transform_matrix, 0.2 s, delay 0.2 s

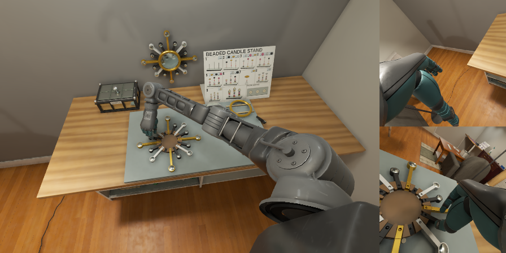R 535 -431 59, 0 6 -100, -10 99 6, 10, tips 15 29 125, 16 64 126, 6 43 68, -10 41 61. L 548 119 392, 0 0 -100, -100 0 0, 96, tips 15 12 123, 21 -106 124, 4 -106 125, -13 -107 122. Base. Head -68 54. Camera 188 -68 765, 22 -55 -81, -93 -38 0
right matrix: -0.995 -0.096 0.001 0.535 -0.096 0.994 0.059 -0.431 -0.006 0.058 -0.998 0.059; gripper: 0.010; thumb: 0.015 0.029 0.125; index: 0.016 0.064 0.126; middle: 0.006 0.043 0.068; ring: -0.010 0.041 0.061
left matrix: 0.000 -1.000 0.000 0.548 -1.000 0.000 0.000 0.119 0.000 0.000 -1.000 0.392; gripper: 0.096; thumb: 0.015 0.012 0.123; index: 0.021 -0.106 0.124; middle: 0.004 -0.106 0.125; ring: -0.013 -0.107 0.122
base: 0.000 0.000 0.000
head: -1.184 0.940

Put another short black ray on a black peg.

right matrix: -0.987 -0.160 -0.008 0.468 -0.160 0.986 0.053 -0.450 -0.001 0.054 -0.999 0.066; gripper: 0.011; thumb: 0.015 0.028 0.125; index: 0.016 0.065 0.126; middle: 0.006 0.044 0.072; ring: -0.010 0.040 0.066
